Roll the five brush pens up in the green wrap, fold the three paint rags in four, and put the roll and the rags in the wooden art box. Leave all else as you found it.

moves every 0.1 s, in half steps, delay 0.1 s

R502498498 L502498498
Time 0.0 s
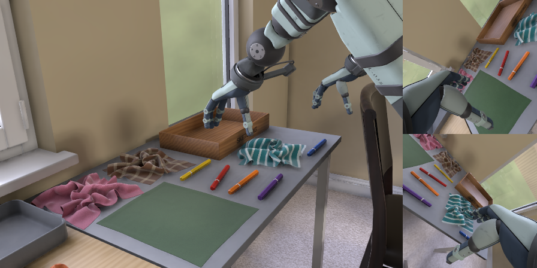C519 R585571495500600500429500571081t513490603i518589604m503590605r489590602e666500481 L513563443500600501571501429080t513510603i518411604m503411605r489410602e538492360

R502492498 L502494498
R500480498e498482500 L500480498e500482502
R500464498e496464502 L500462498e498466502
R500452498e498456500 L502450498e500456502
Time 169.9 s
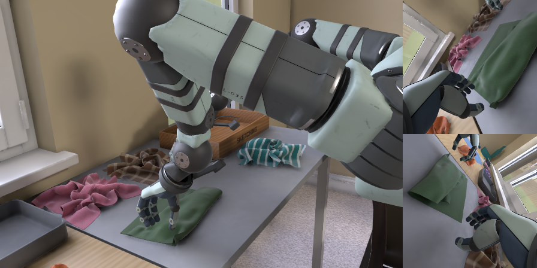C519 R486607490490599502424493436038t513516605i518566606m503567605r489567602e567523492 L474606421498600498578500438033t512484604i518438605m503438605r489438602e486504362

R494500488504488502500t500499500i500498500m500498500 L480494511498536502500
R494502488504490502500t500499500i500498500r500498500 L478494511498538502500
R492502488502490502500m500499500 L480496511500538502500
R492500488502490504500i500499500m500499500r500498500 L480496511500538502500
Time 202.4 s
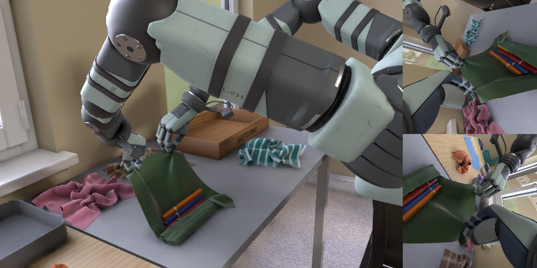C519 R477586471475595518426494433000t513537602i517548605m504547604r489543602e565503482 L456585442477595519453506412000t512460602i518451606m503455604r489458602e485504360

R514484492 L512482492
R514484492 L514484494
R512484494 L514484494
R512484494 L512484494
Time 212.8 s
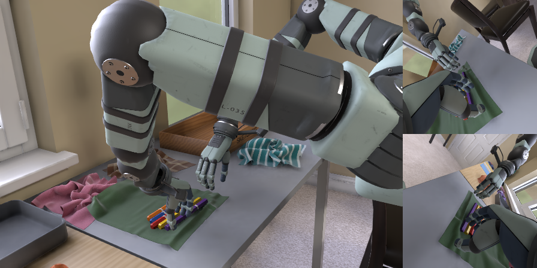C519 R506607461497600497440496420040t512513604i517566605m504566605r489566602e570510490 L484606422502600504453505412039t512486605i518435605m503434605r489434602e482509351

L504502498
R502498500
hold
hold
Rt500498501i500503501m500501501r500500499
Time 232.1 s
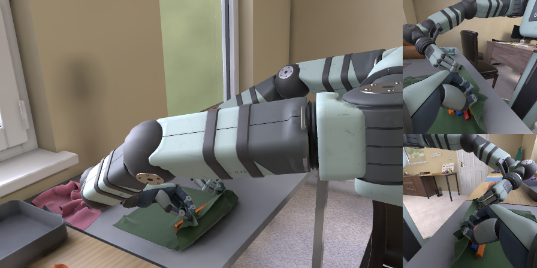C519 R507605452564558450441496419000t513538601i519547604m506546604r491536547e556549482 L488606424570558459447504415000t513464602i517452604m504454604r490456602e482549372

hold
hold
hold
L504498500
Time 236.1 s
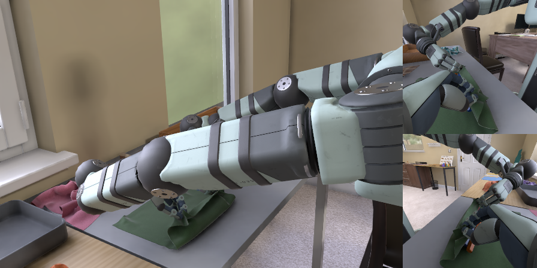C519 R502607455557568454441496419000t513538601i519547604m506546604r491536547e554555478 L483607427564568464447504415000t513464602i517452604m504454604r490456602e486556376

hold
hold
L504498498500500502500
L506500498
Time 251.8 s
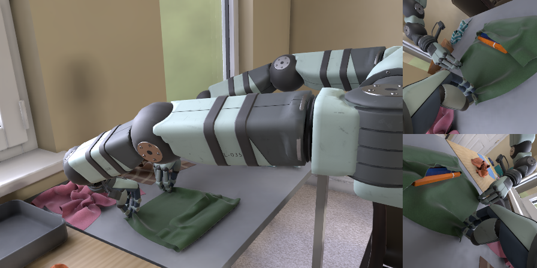C519 R474614476494600499442495419000t514537602i520547605m505546604r492537547e553539480 L452614446499600507445505417000t513463602i518452605m504452605r489457602e484540379

R518462491508502510500e521440521 L518466485504500510500
R520466491508502510500e523446517 L518468485506500510500
R522468489508502512500e527448517 L519466483508498512500
R524466485510502516500 L523466481510498516500
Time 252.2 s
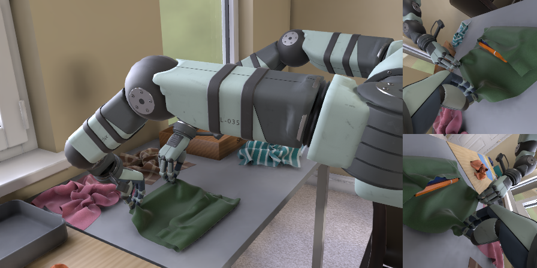C519 R477607473485599505441496419000t514537602i520547605m505546604r492537547e559525485 L456607443491599511445505416000t513463602i518452605m504452605r489457602e485523377

R527466483513502518500 L525466481513500518500
R531468483513502518500 L527468479513500518500
R529472483512502516500 L527470477513498518500
R529476481512502516500 L529476477511498518500
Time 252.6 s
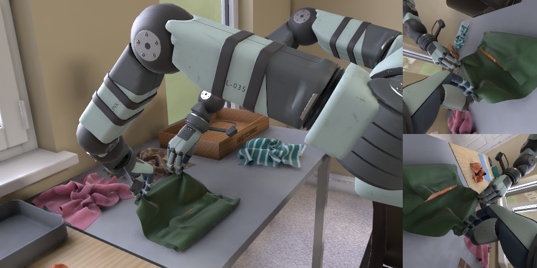C519 R482601470474596513441495419000t514537602i520547605m505546604r492537547e564516488 L460601440480596520445506417000t513463602i518452605m504452605r489457602e488510377

R531478481512502516500 L529480477511498518500
R533482479512500516500 L529482477511498518500
R535484477512502516500 L531482475511498518500
R535484477512502516500 L533484473511500518500
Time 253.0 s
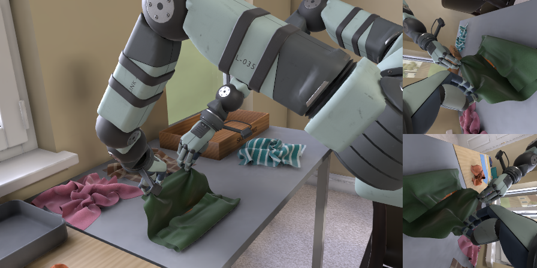C519 R489596465461589523441495419000t514537602i520547605m505546604r492537547e572507490 L467596435465590528446505416000t513463602i518452605m504452605r489457602e494497374

R535486477512502516500 L535488473510500516500
R535492477510502516500 L533492475510500516500
R533496479510500514500 L531494477510498514500
R533500481510500512500e512506510 L531498477508498514500
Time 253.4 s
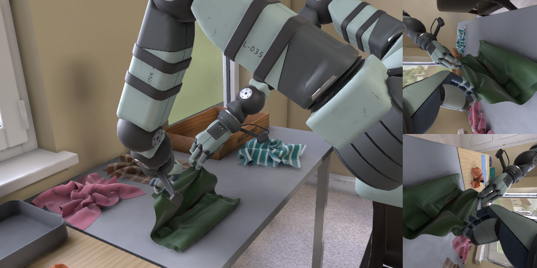C519 R495594461452583529441495419000t514537602i520547605m505546604r492537547e575504490 L474594431456583534445505417000t513463602i518452605m504452605r489457602e496494373

R533504479510502512500e510512512 L531506475508500514500
R533510477510502512500 L533510475508500512500
R533514477508502512500 L533512475508498512500
R533516479508500510500 L529514475508498512500
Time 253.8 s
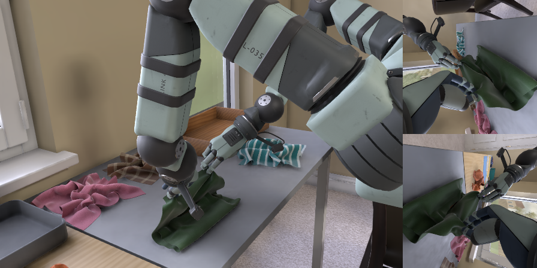C519 R502595457445576536441495419000t514537602i520547605m505546604r492537547e577506492 L480595426448577539445505417000t513463602i518452605m504452605r489457602e495494370

R529516481508500510500 L527514479506500510500
R524514485506502508500 L523514483504500508500
R520510489504502504500 L516510488504500506500
R512506494 L510506492
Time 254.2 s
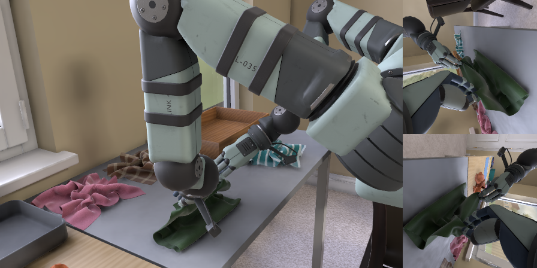C519 R507598453441570539441495420000t514537602i520547605m505546604r492537547e577511495 L486598422443571541445505416000t513463602i518452605m503452605r489457602e490499367

R506504498502500502500
hold
hold
L500502498
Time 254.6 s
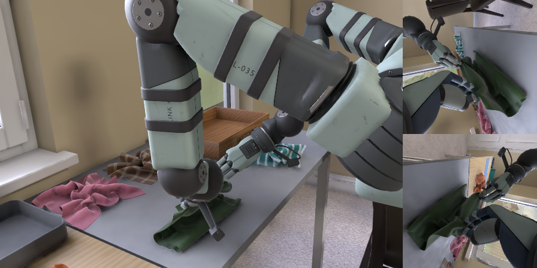C519 R508598452440569540441495419000t514537602i520547605m505546604r492537547e577513496 L487598422443570542445505417000t513463602i518452605m503452605r489457602e489501366

R504504498 L504504496500498500500
R508506494500502502500 L508506494500496502500
R512510492502502502500 L512508492500494502500
R516512490502502502500 L514512490500494500500
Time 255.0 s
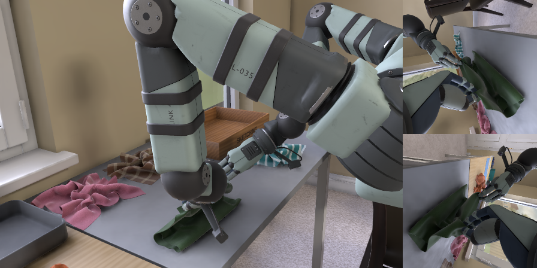C519 R509599451440569540440495420000t514537602i520547605m505546604r492537547e577514496 L488599421441570541447505416000t513463602i518452605m504452605r489457602e488502366

R518514487502502502500 L516514488
R518516487502504502500 L518514487502494500500
R518516487502504502500 L520514487
R518516487502502502500 L518514487500496500500
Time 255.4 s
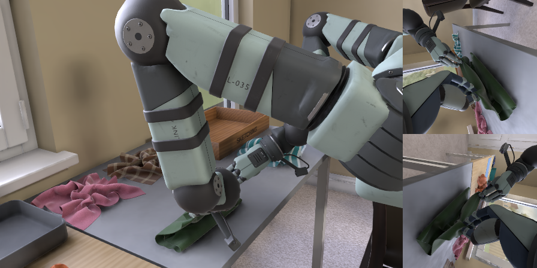C519 R512602449440567543439495421000t514537602i520547605m505546604r492537547e576520497 L491602419440570539450505414000t513463602i518452605m504452605r489457602e486507365

R518516487 L516514488
R518514489 L516514488
R518514489 L516514488
R518516489 L516516490
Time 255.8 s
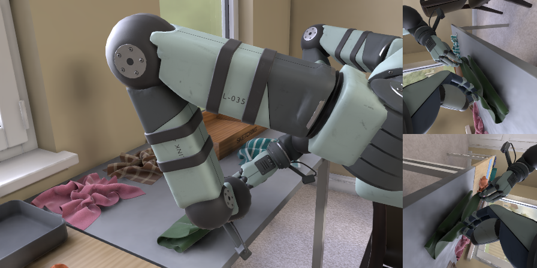C519 R516605446439567543439495421000t514537602i520547605m505546604r492537547e575527498 L495605416440570538451505413000t513463602i518452605m504452605r489457602e482513363

R516518490 L516516490
R514516492 L514514490
R512512494 L510510492
R510508496 L508506494
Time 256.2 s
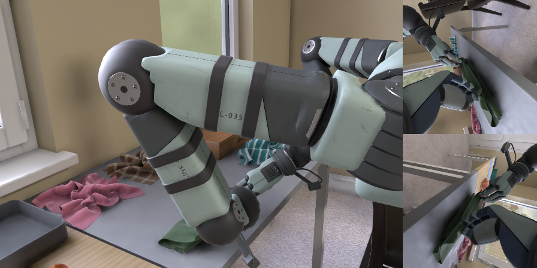C519 R518608444439567543439495421000t514537602i520547605m505546604r492537547e575535499 L498608414440570538451505413000t513463602i518452605m504452605r489457602e480520361

L506502496
hold
hold
hold
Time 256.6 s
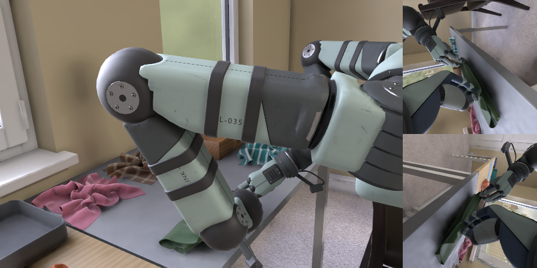C519 R519609444439567543439495421000t514537602i520547605m505546604r492537547e576537499 L498609414440570538451505413000t513463602i518452605m504452605r489457602e479522360

R504500500
hold
hold
R504500498 L502502498500498498500
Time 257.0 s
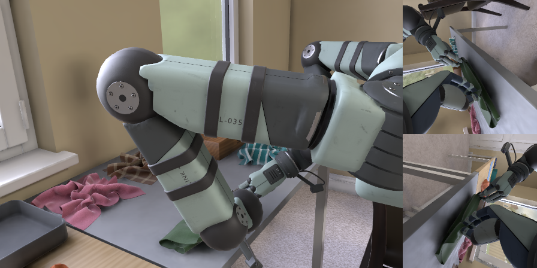C519 R519609444439567543439495421000t514537602i520547605m505546604r492537547e576538499 L498609414440570538451505413000t513463602i518452605m504452605r489457602e479522360

R506502496498502498500 L506502496
R508502494496504496500 L508502494498496498500
R510502494496504494500 L510502492498496496500
R512504492496502494500 L510504492498496494500
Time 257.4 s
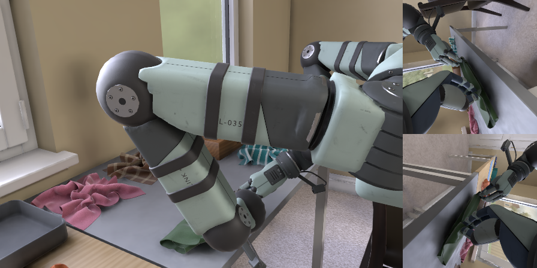C519 R521610443442569543437495423000t514537602i520547605m505546604r492537547e575537499 L500610413441572536453505412000t513463602i518452605m504452605r489457602e479524360

R512504492496502496500 L510504492498496494500
R512504494496504496500 L510504494498496496500
R510502494496504494500 L510502494498496496500
R508502494 L508502494
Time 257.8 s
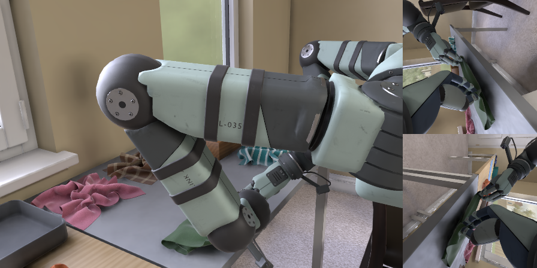C519 R523611442445572542435495424000t514537602i520547605m505546604r492537547e575537499 L502610412442574533455505411000t513463602i518452605m504452605r489457602e479524360

R506502496498502498500 L506502494498498498500
hold
hold
hold
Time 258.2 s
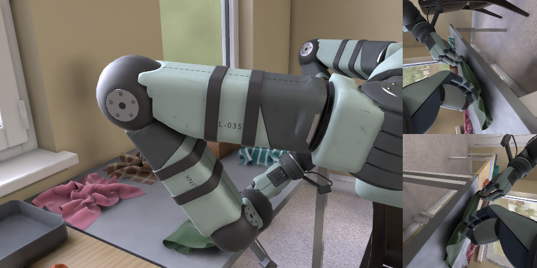C519 R523611441446574541435495425000t514537602i520547605m505546604r492537547e574536498 L502611411443576532456505410000t513463602i518452605m504452605r489457602e479525360

R504500500t501512495i498491497m500493497r500499500 Lt502488494i499511496r500499500
Rt500503499i499497498m500498499r500498503 L502500496500498498500t501497499i499505499m500502499r500496500
R506500500498500498500t499493502i500503500m501504501r500498506 Lt500507502i500499500m500498500r500493500
R508500500498502498500t499492502r500500506 L502500494500498498500t500508502i500498500r500493500
R508500498498502498500t499487503i500506501m501508501r500499505 L502500494t500513502i500494500m500494500r500492500
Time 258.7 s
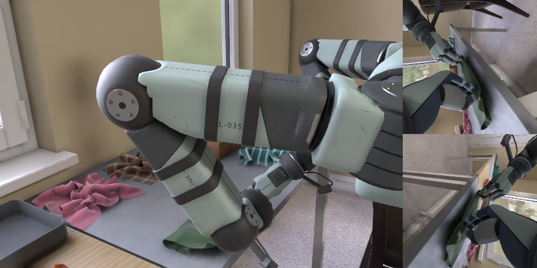C519 R524611441447574541435495425000t514536602i520548605m505547604r492535550e574535498 L502611411443576531457505410000t513464602i517452605m503451605r489454602e479525360

R508500498t499493502i500503501m500503501r500499503 L504500494500500498500t500506501i500497500m500498500r500497500
R506500500498500498500t500494500i500505500m500505500 L504500494498498496500t500506500i500496500m500496500r500496500
R506500500t500499500i500501500m500501500 L504500494t500502500m500499500r500498500
R506500500t500497500i500504500m500504500 Lt500505500i500495500m500495500r500495500
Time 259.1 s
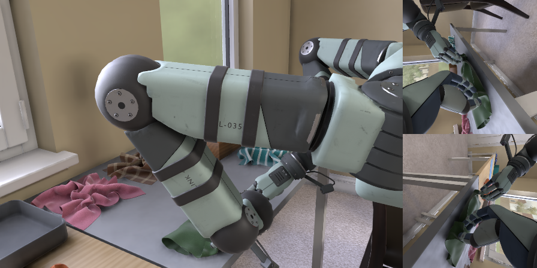C519 R525611441449576540434495425014t512526605i520552606m505553605r492534555e574535498 L503611409445578530458505409013t513474604i518448605m503447605r489448602e479524360

R506502498500502498500t500494500i500506500m500506500 Lt500506500i500494500m500494500r500494500
R504500498e502500502
Re506502504 Lr500497500
L502500498
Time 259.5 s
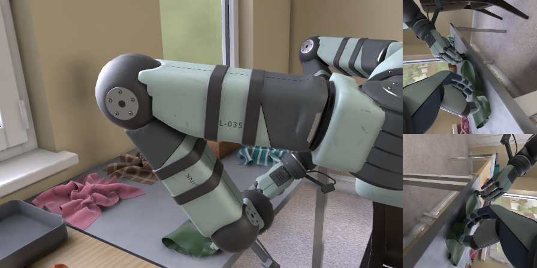C519 R525611441450576541433496426025t512521605i520558605m506559605r492534555e574535499 L503611409445578530458505409025t512480604i518442605m503441605r489441602e479524360

hold
L502498498
hold
R500500500
R498502502 L498500500
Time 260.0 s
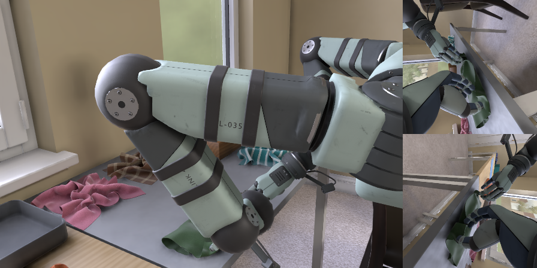C519 R525611441450576541433496426028t512519604i520559605m506560605r492534555e575535499 L503611409445578530458505409027t512481604i518441605m503440605r489440602e479524359

hold
hold
hold
R504490494496502496500t500497500i500503500m500502500 L504494496498498494500t500502500i500498500m500498500r500498500e518474553
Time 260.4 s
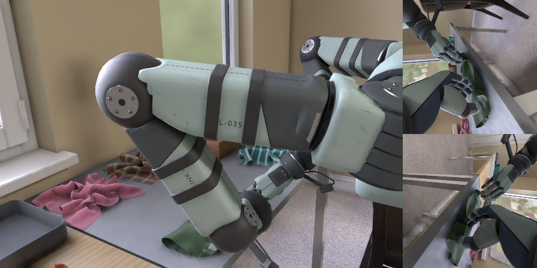C519 R525612441450576541433496426028t512519604i520559605m506560605r492534555e575534499 L502612409445578530458505409027t512481604i518441605m503440605r489440602e479524360

R504482494492506492500t500498500i500502500 L502486496494496490500i500497500r500497500e539450591
R502474496488512488500t500495500i500505500m500505500e461392455 L500488498496496494500t500503500m500497500e530464565
R504472498486514486500t500495500i500504500e456378435
R502480498492510490500e475418453 Lm500499500
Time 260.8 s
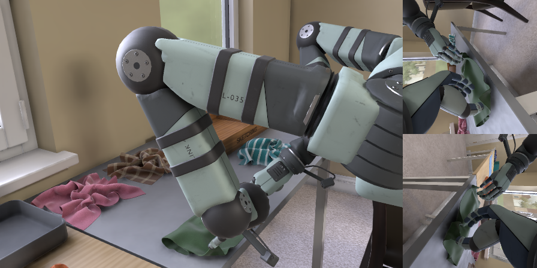C519 R525609441456581538430495429033t512517604i520562605m506562605r492534555e570521494 L503610409448581527460505408031t512483604i518438605m503438605r489438602e484517372

Ri500502500m500502500
hold
hold
hold
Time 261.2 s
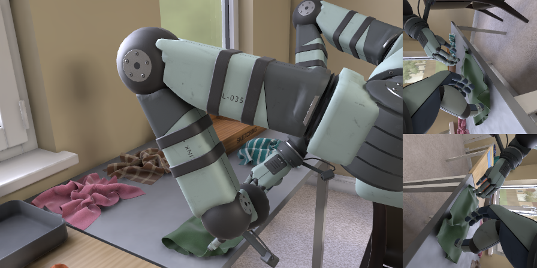C519 R526607440461584537427497432040t512513604i520565605m506566605r492534555e567511488 L502610408448581527461505408033t512484604i518438605m503437605r489437602e484517372

hold
Ri500501500
Rt500494501i499507501m500504501r500499504
Rt500486501i499514501m499511501r499502522
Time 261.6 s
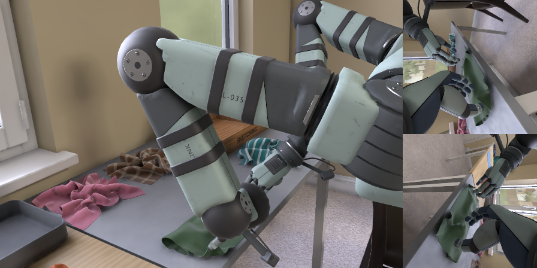C519 R526607440461584537427496432040t512513604i520566605m506566605r492534555e567511488 L502610408448581527461505408033t512484604i518438605m503437605r489437602e484517372

Rt500481499i498520499m498519500r498524543
Rt501482498i498514499m498519499r498548542
Ri498509498r499548525
Ri499504499m499506499r500532505
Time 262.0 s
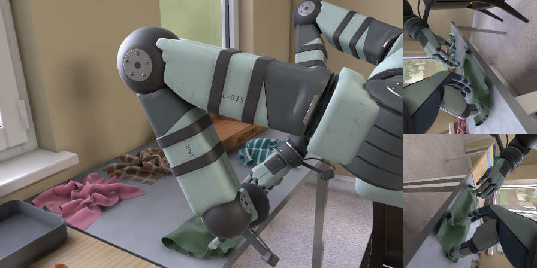C519 R526607441461584537427496432077t512495604i518585605m504583606r490552598e567511488 L502610408448581527461505408033t512484604i518438605m503437605r489437602e484517372

Rr500517498
Rm500501500r500510498
R500494500498502498500 L500494500498498498500t500502500i500497500m500498500r500497500e517484525
R494484502494508496500r500502500 L496486500496496492500e546458569
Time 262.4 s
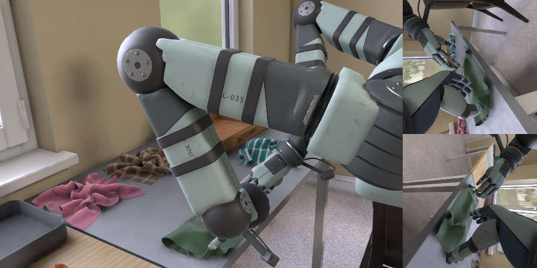C519 R526607441461584537427496432081t513489603i517589604m503589605r490588602e567511488 L502610408448581527461505408033t512484604i518438605m503437605r489437602e484517372

R488474504492512492500 L490478500494492486500i500499500m500499500r500499500e577442598
R486468506488518488500 L486468500491488482500e591430587
R484470506488522488500 L484466498491488482500t501500500e575426544
R484476504488524490500 L484470498491488482500e556432508
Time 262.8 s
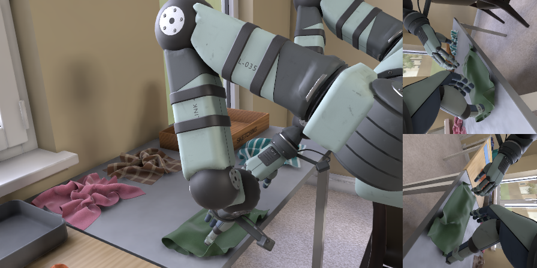C519 R524602442470589535421497439081t513489603i517589604m503590605r490590602e565498478 L500606409455587520466504406037t512486604i518436605m503436605r489435602e497506388

R482484503488524490500 L480476497492490484500e542444497
R480490501486524492500 L478478497494492486500
R480496501486526494500 L478482497496492486500
R480496499488526494500 L480484499496492486500e518478493
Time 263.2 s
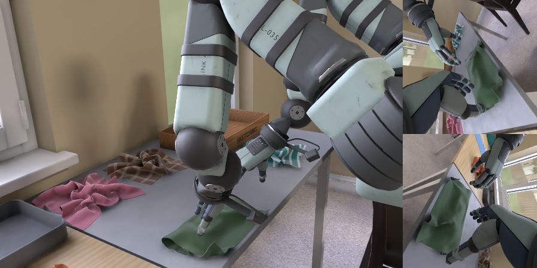C519 R520599442483594531411499455081t513489603i517589604m503590605r490590602e565490469 L496600408465593512474502404037t513486604i518436605m503436605r489436602e507494389

R478496497488528494500 L478484497494492488500i500499500r500499500e516478490
R478496497488530496500 L476482495496492488500
R476496497488530498500 L474484495496492488500t500501500m500499500
R476496495488530498500 L472486495496494488500
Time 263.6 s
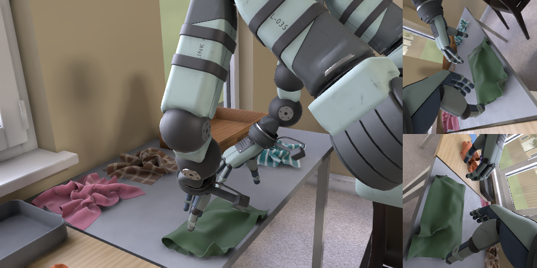C519 R515598442493597524403499475081t513489603i517589604m503590605r490590602e562489462 L491597407473596507480501402037t513486604i518436605m503436605r489435602e510489386

R478496495488532498500 L472486495498494490500
R478498495488532498500 L472488495498494490500
R478498493488530500500 L470488495498496490500
R480498493490530500500 L468488497498498492500
